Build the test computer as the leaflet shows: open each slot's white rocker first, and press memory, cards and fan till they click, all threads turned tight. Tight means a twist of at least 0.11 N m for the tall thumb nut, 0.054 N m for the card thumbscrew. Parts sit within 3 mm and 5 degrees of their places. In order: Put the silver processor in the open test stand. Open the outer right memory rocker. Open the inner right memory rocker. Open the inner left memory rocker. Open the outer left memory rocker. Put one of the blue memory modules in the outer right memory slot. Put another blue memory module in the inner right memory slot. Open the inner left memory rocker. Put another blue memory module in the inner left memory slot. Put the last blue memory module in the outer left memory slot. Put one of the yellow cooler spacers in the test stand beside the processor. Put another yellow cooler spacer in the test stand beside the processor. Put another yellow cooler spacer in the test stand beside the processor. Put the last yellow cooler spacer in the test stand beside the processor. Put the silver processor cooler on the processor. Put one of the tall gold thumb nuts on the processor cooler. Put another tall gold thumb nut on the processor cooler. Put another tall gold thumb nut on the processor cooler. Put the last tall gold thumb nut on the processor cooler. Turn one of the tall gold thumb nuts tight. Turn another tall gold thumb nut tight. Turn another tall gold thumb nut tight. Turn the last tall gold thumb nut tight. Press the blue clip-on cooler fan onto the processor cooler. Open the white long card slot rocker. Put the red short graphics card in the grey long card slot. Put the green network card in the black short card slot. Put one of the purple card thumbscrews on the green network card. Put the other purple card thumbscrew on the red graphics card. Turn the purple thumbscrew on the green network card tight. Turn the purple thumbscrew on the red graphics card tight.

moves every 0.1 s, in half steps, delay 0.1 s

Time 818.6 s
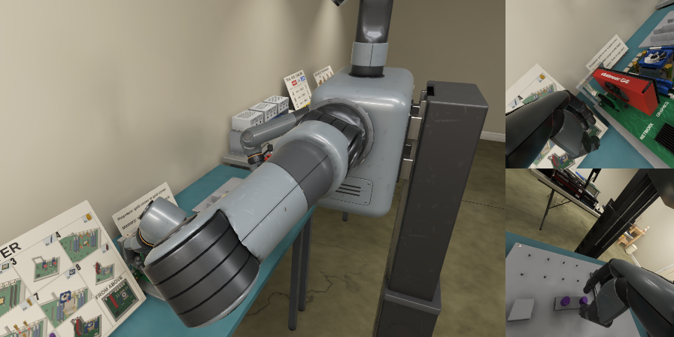C525 R513666539500600500551500414009t517528624i525564625m506544575r487540567e574577549 L438642413500600499574499433020t516471623i525435625m506435625r487459567e486558319

hold
hold
hold
Rt500506500i500494500
hold
Rt500506500i500494500
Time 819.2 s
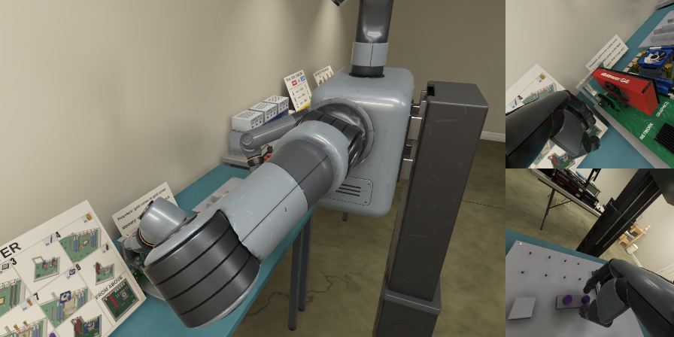C525 R513667539500600500551500414008t517529624i525563625m506544575r487540567e574579548 L438642413500600499574499433020t516471623i525435625m506435625r487459567e486558319

Rt500505500i499494500
Rt500502499i500496499m500500499
Rt501507498i499492497m500500498r500500498
Rt502512496i499488495m500500497r500500497
Rt502514495i499488494m500500497
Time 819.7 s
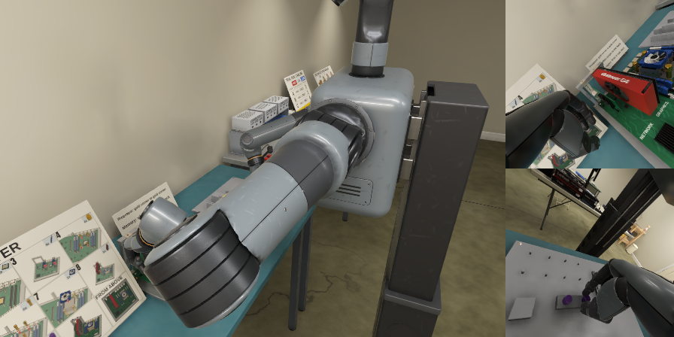C525 R513667539500600500551500414001t516533624i524558625m506544575r487540567e574579548 L438642413500600499574499433020t516471623i525435625m506435625r487459567e486558319

R500496500t502513496i499489496m500500497r500500497
R500488500t502508498i499493498m500500497r500500497
R500484500t503506499i499494498m500500497r500500497
R500482500i499493498m500500497r500500497
R500486500m500500497
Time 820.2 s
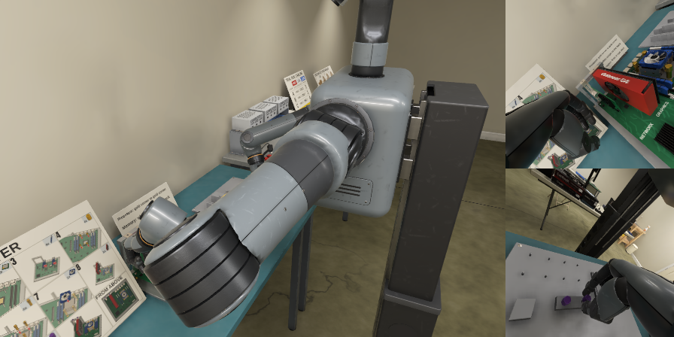C525 R513665539500600500551500414000t515535623i524558625m506544570r487540562e574578548 L438642413500600499574499433020t516471623i525435625m506435625r487459567e486558319

Rm500500497r500501498
hold
hold
hold
hold
R480492481500506500500
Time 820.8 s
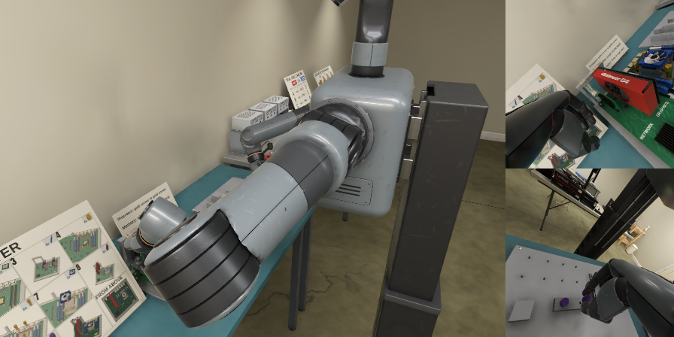C525 R513663539500600500551500414000t516534624i524558625m506544566r487541559e575577549 L438642413500600499574499433020t516471623i525435625m506435625r487459567e486558319

R458482460500514500500
R442476444500522500500 L499500498
R433474435500526500500
R428470430500528500500e466510494
R427470429498528501500e463510493
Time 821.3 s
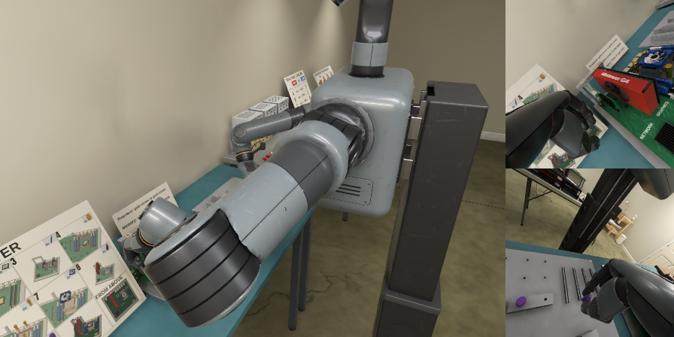C525 R499658526501600501536500407000t516534624i524558625m506544566r487541559e570579548 L438642413500600499574499433020t516471623i525435625m506435625r487459567e486558319

R426472431498528501500t503508498i499491497r500501499
R426472431498528501500t503509497i499490496m500501499
R426470431500528500500t503508498i499492497r500501499
R427470429500528500500t503509497i499490496m500501498r500500499
R427470429498528501500t503511497i499489496r500500499
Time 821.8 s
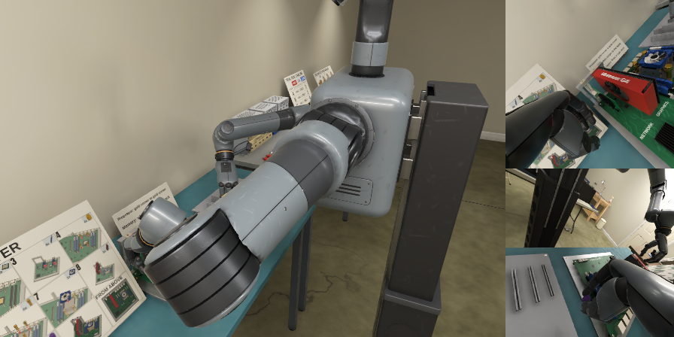C525 R478650507501600500510500400000t516534624i524557625m506545565r487542558e559583545 L438642413500600499574499433020t516471623i525435625m506435625r487459567e486558319

R426470431498528501500t503512496i499488495
R426470431500528500500t504513496i499487495r500501499
R428470430500528500500t504514496
R428472430501528502500e448502476
R426472431501528502500i499486495
